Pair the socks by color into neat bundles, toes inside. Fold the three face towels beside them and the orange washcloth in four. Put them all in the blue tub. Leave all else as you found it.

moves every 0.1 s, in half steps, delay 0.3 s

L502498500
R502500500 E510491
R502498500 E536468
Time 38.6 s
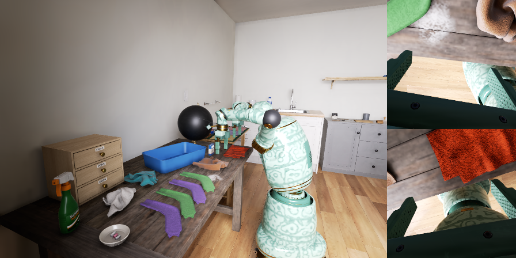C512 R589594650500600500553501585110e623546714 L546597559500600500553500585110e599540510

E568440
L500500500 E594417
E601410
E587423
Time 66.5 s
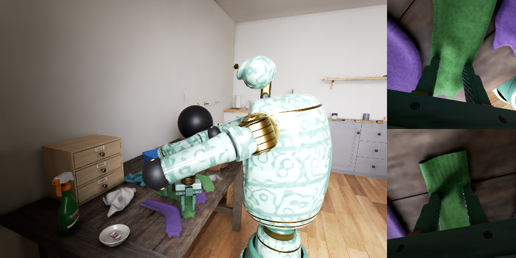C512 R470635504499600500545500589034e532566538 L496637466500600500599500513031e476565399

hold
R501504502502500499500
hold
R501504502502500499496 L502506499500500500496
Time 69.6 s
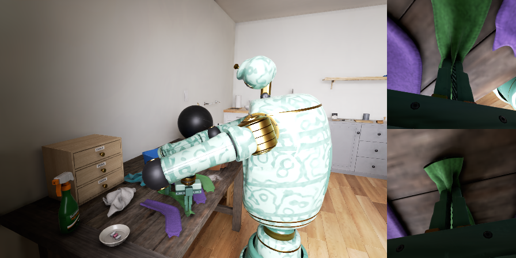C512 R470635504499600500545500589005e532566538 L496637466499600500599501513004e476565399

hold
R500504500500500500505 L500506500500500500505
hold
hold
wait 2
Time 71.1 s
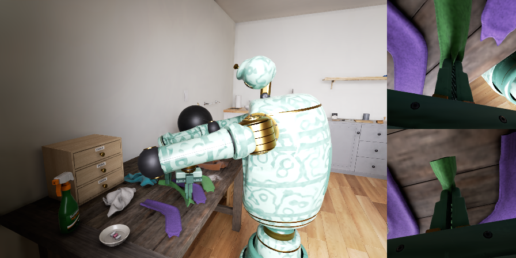C512 R471620506500600500545500589004e532559544 L496622467499600500599501513003e473555401

R529500557 L529498557
R535500570 L537498569499500498500
R540500579 L541498578e515510588
R543500586 L545500585e521512592
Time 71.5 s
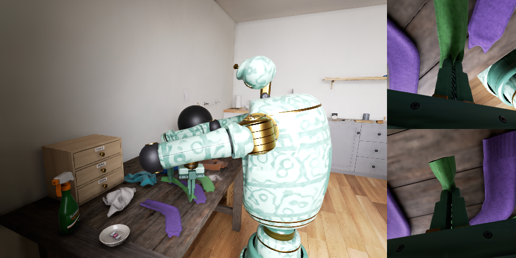C512 R475620514499600500546500589004e536559553 L501621476499600500599501513003e472555411

R545500589 L547500589e529508593
R544500588499500498500 L547498589e534506590
R542500584 L545498585
R540500579 L541500578
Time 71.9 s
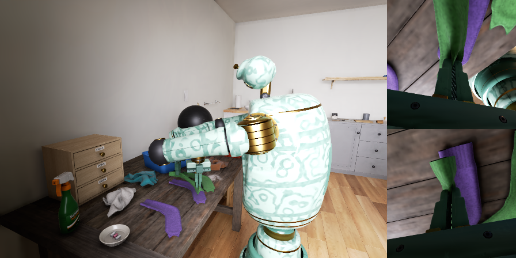C512 R484620533499600500546500589004e547559568 L510621495500600499599500513003e477556432

R535500570 L537498569
R528500555 L528498555
R522500543 L522500543
R516502530 L516504530
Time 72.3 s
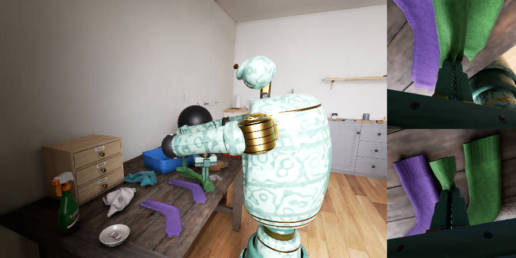C512 R493620550499600500545500589004e559558578 L519621512500600499599501513003e486557449

R513506523 L510506522
R509512518 L508512516
R507516514 L509518514
R507520510 L507520510
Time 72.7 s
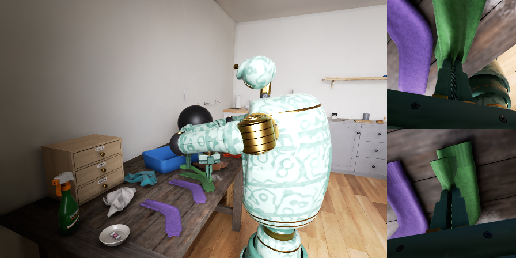C512 R497620557500600500545500589004e565558581 L522622519499600500599501513003e491557456

R505520506 L503518507
R502512504 L502512504
hold
hold
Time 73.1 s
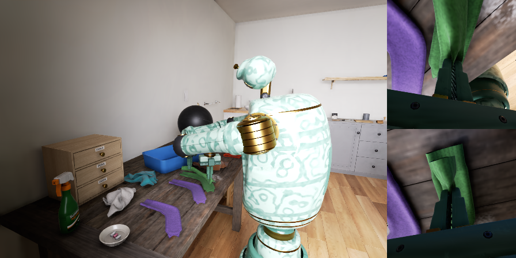C512 R498625560500600500545500589004e566560581 L524626522499600500599501513003e494560458

hold
hold
hold
R501498497
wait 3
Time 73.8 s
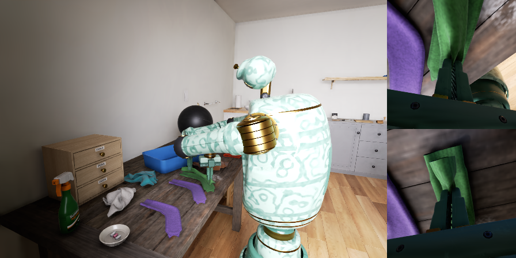C512 R498625560500600500546500589004e566560581 L524626522499600500599501513003e494560458

L502500499
R500508500 L502508499
R500524500 L502524499
R502534499 L500534500
R502532499 L500534500
R500526500 L502526499
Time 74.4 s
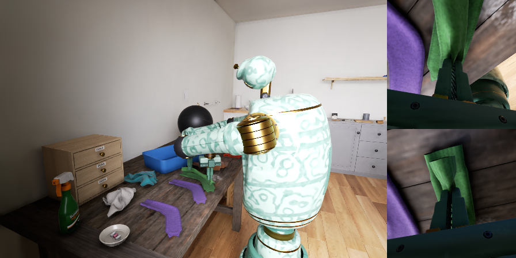C512 R498627560500600500546500589004e566562581 L524628522499600500599501513003e495562458

R502518499 L502518499
R502510499500500500510 L500510500500500500510
R500504500500500500505 L502504499500500500506
L502500499
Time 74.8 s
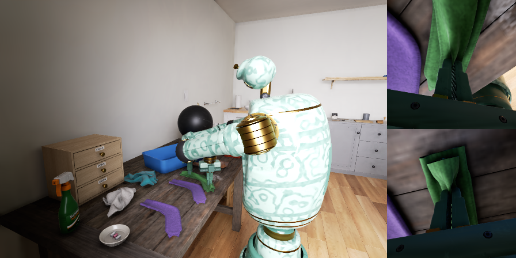C512 R498633560500600500546500589004e566565579 L524635522499600500599501513003e497566457

L500500500500500500497
hold
L502498499500500500505
L502498499
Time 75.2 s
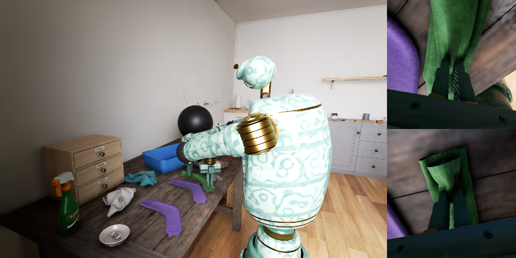C512 R498634560500600500546500589008e566565579 L524636522499600500599501513004e497566457

hold
R502500499500500500508 L500500500502500499508
hold
hold
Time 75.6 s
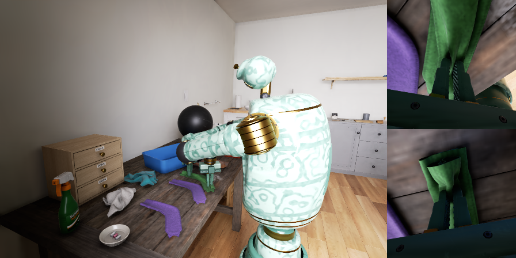C512 R498634560500600500546500589008e566565579 L524636522499600500599501513008e497566457

hold
R500500500500500500509 L500500500498500501508
hold
L502498499500500500500
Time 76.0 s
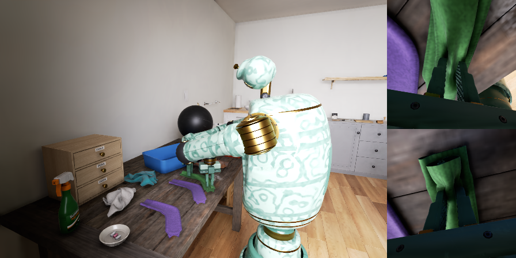C512 R498634560500600500546500589015e566565579 L524636522500600501599500513016e496566457

hold
hold
hold
hold
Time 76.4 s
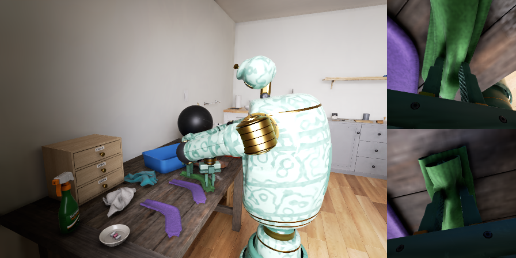C512 R498634560500600500546500589024e566565579 L524636522499600500599501513024e497566457

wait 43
R500500500500500500508 L500500500500500500508
hold
hold
hold
hold
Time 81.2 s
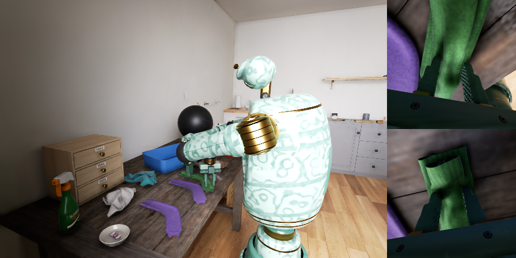C512 R498634560500600500546500589032e566565579 L524636522499600500599501513032e497566457

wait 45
R502500499500500500508 L502500499500500500508
hold
hold
hold
hold
hold
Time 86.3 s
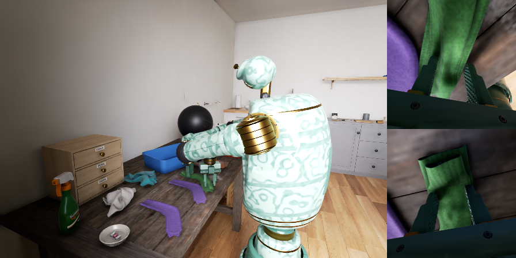C512 R498634560500600500546500589040e566565579 L524636522499600500599501513040e497566457

hold
R500472500 L499470498
R500444500 L499444498
R499444498 L499444498
R499460498 L499460498
R497478495 L497478495
R494492487500500500497 L494494487
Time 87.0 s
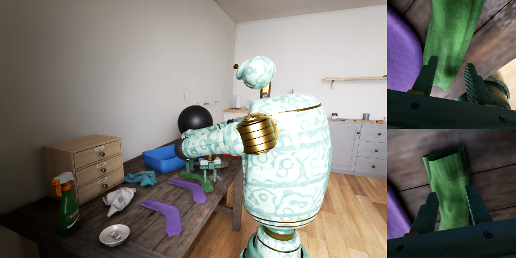C512 R498626560500600500546500589040e566561581 L524627522499600500599501513040e494561457

R489500477500500500497 L489500477
R485500467 L485500467500500500497
R479500457 L478500457
R474500446 L472500447e466504452
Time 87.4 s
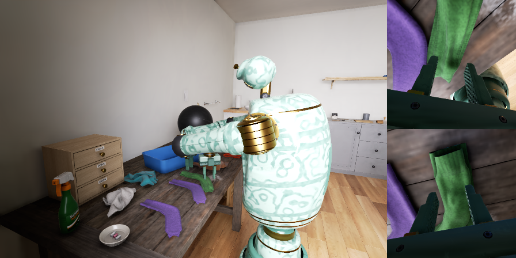C512 R497623557500600500545500589037e564560580 L522624519500600500599500513040e492559455

R470500437 L468500438e464504442
R467500430 L467500431e463502436
R464500424 L464502424
R464502424 L462502425
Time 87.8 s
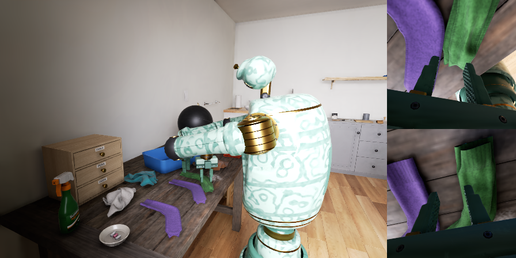C512 R491623546500600500546500589037e556560575 L517625508500600501599500513037e484559445

R477500451 L475500452
R494498483501500502500 L491500482
hold
R501500502
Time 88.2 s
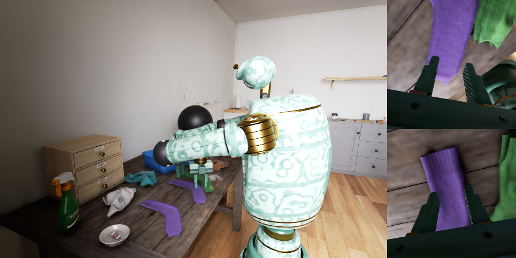C512 R484624532500600500546500589037e547561566 L510625494500600501599500513037e477559431

hold
hold
hold
R502516499 L503518501
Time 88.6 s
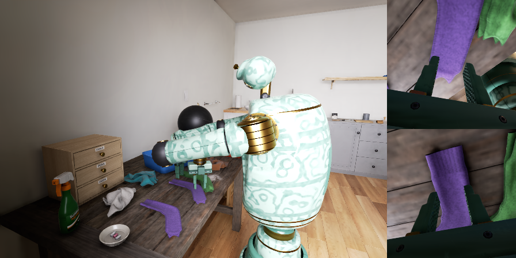C512 R484624532500600500546500589037e547561566 L509625494500600500599500513037e477559431

R504534498 L502536499
R504542498 L500542500
R504538498 L500540500
R502528499 L502530499
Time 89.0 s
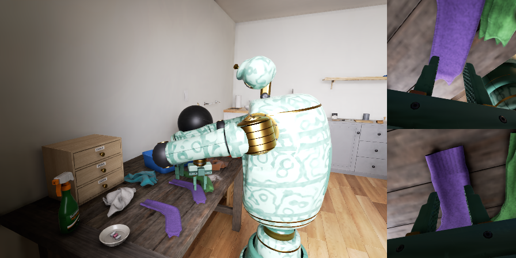C512 R484628532500600500546500589037e547563565 L510629494500600500599500513037e478562431

R502516499 L502516499
R500510500500500500497 L502510499
R500510500500500500508 L500510500501500502497
R502506499500500500510 L500506500501500502509
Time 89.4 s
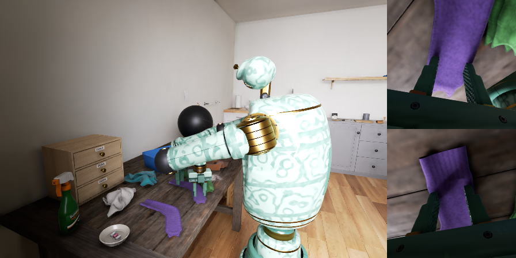C512 R484634531500600500546500589037e547567564 L510636494500600500599500513037e480566430

hold
R502506499502500499496
L500502500499500498496
R503506501502500499496
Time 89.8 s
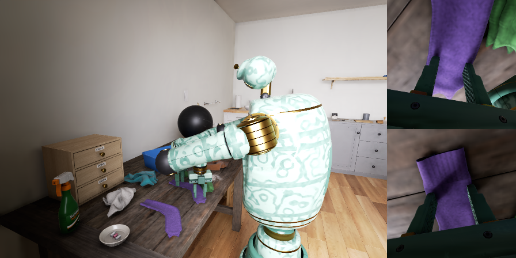C512 R484635531499600500546500589046e548567564 L510637494499600500599501513036e480567430

L500502500500500500496
R504506503499500498496
hold
R503506501502500499496
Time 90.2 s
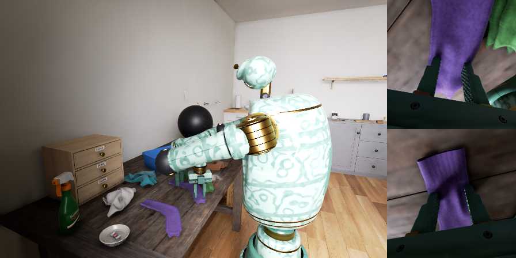C512 R484635531499600500546500589038e547567564 L510637494499600500599501513030e480567430

hold
hold
R502506504501500497496 L500502500500500500496
hold
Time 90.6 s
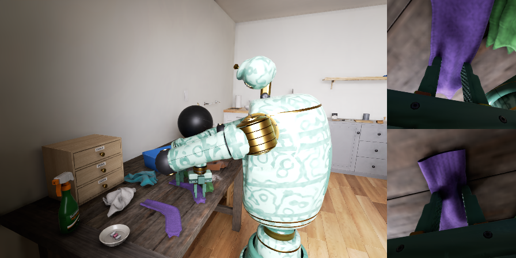C512 R484635531499600500546500589030e548567564 L510637494499600500599501513030e480567430

R504506503502500499497 L500502500500500500496
hold
R503506501
hold
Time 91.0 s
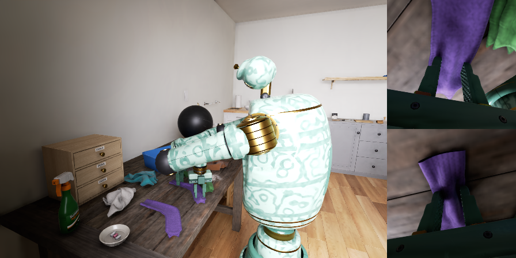C512 R484635531499600500545500589024e547567564 L510637494499600500599501513030e480567430

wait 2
R503506501500500500503
hold
R503506501501500497497
R503506501501500497500
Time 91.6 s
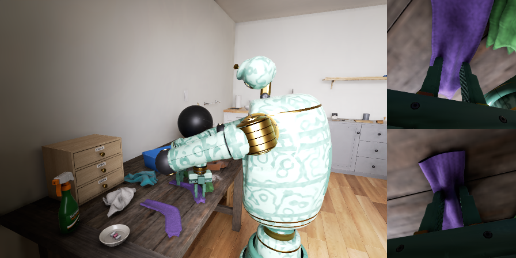C512 R484635531499600500546500589024e548567564 L509637494499600500599501513026e480567430

hold
hold
hold
hold
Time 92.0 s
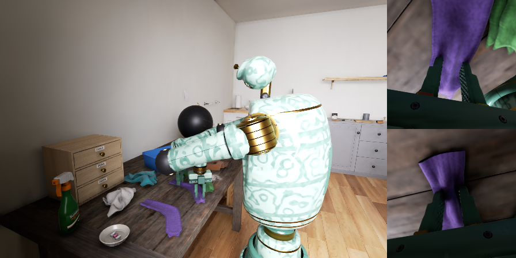C512 R484635531499600500546500589024e547567564 L509637494499600500599501513026e480567430

hold
R503506501500500500503
hold
hold
R503506501501500497497
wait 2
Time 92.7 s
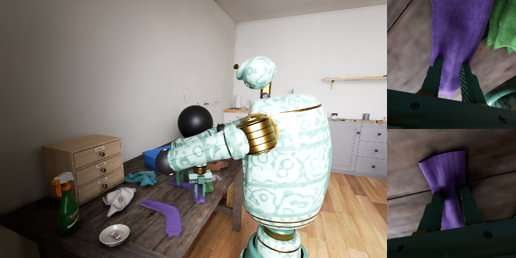C512 R484635531499600500545501589026e548567564 L510637494499600500599501513026e480567430

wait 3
R503506501502500499503
hold
hold
R501506502500500500497
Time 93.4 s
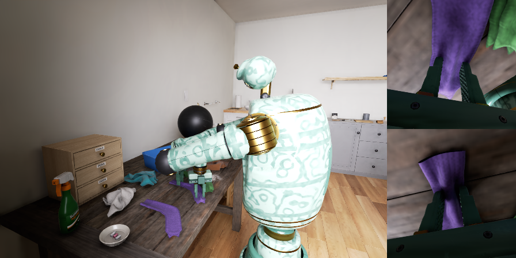C512 R484635531500600500545500589024e547567564 L509637494499600500599501513026e480567430

hold
hold
hold
hold
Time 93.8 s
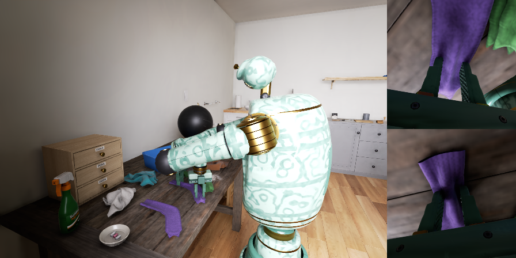C512 R484635531499600500545500589024e548567564 L509637494499600500599501513026e480567430

hold
R503506501502500499503
hold
hold
R503506501499500498497
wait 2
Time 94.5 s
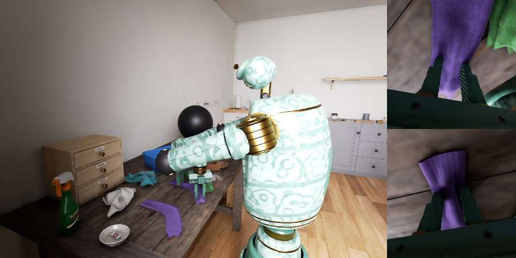C512 R484635531499600500545500589026e548567564 L510637494499600500599501513026e480567430

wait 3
R501506502502500499503
hold
hold
R503506501500500500497
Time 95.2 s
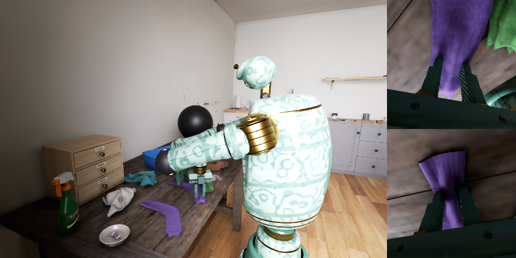C512 R484635531499600500545501589024e547567564 L509637494499600500599501513026e480567430

hold
hold
R503506501501502497496 L502502499499500498496
hold
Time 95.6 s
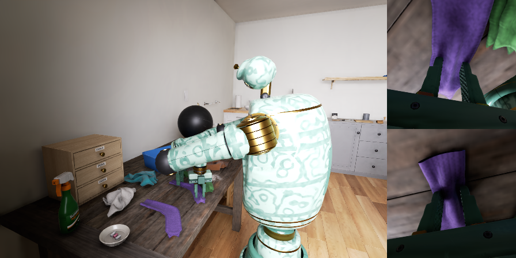C512 R484635531499600500545501589024e548567564 L509637494499600500599501513026e480567430

R503506501502500499500 L500502500500500500497
hold
hold
R503506501500500500496 L500502500500500500496
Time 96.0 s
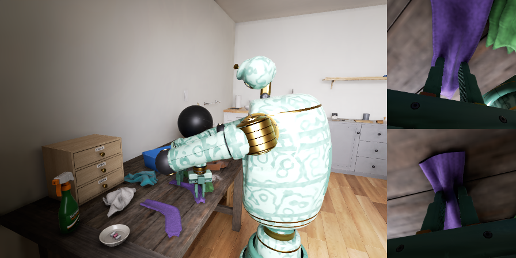C512 R484635531500600500546500589020e547567564 L510637494500600500599500513019e480567430

hold
R502506504501500497497
hold
hold
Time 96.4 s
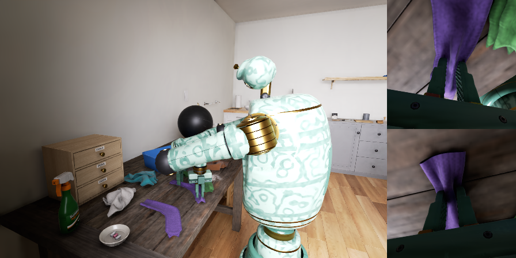C512 R484635531499600500545501589016e548567564 L509637494499600500599501513015e480567430

R503506501500500500496 L502502499500500500496
hold
L500502500499500498497
hold
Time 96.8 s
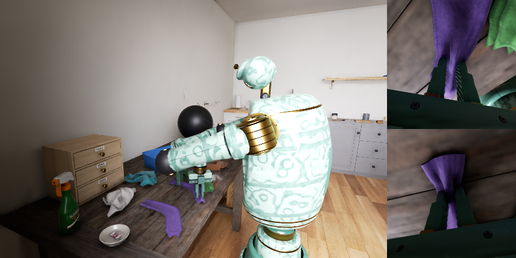C512 R484635531500600500545500589009e547567564 L510637494499600500599501513012e480567430

L500502500500500500503
hold
R503506501502500499497 L502502499500500500497
hold
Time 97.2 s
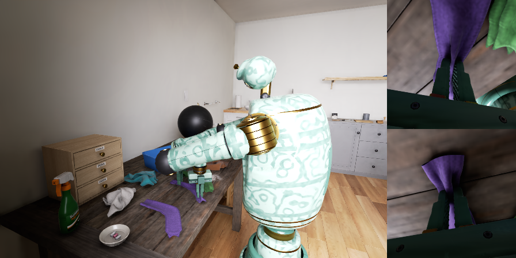C512 R484635531499600500545500589009e548567564 L510637494500600500599500513010e480567430

R503506501500500500503
hold
R503506501501500497497 L500502500500500500497
hold
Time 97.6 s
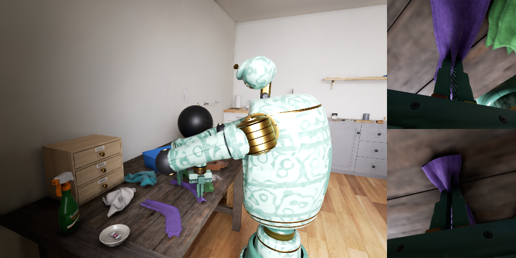C512 R484635531499600500545500589004e548567564 L510637494499600500599501513005e480567430

hold
R503506501500500500500
hold
R503506501500500500505 L499502498500500500505
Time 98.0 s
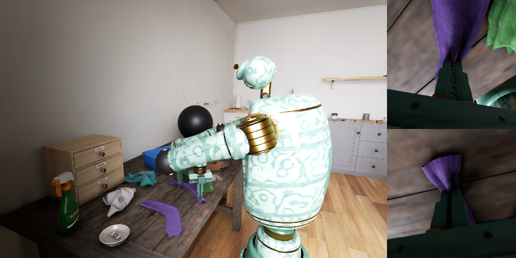C512 R484635531500600500545500589003e547567563 L510637494499600500599501513003e480567430

hold
hold
hold
hold
